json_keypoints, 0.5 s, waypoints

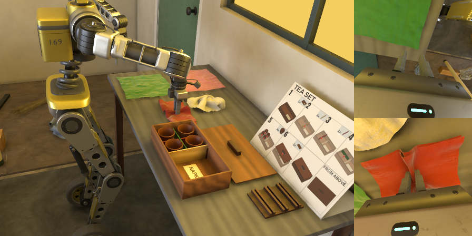R 418 -115 14, 0 0 -100, 0 -100 0, 12. L 237 285 102, 0 0 -100, -100 -2 0, 32. Base. Camera -58 -1337 803, 31 79 -53, 94 -32 7
{"right": {"points": [417.3, -115.0, 133.6, 417.8, -98.5, 13.6, 418.0, -130.9, 13.6]}, "left": {"points": [237.2, 284.9, 222.0, 211.2, 284.2, 102.0, 263.0, 285.5, 102.0]}, "base": [0.0, 0.0, 0.000]}

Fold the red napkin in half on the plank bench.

{"right": {"points": [417.2, -114.9, 131.6, 417.8, -100.4, 11.6, 417.9, -128.8, 11.6]}, "left": {"points": [237.3, 284.9, 222.1, 211.2, 284.2, 102.1, 263.1, 285.5, 102.0]}}
